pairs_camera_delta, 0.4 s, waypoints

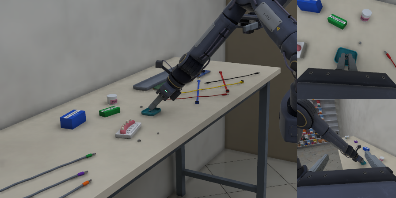R 321 -273 1874, -72 30 -62, -69 -19 70, 110. L 17 25 1855, -60 66 45, 34 -30 89, 9. Camera 620, -4 -95 -30

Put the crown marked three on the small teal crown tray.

R: position x=+0 y=+0 z=+0 rotation rx=+0.1 ry=+0.0 rz=+0.0 | L: position x=+1 y=+8 z=+3 rotation rx=+0.1 ry=+0.0 rz=+0.0 grip=-9
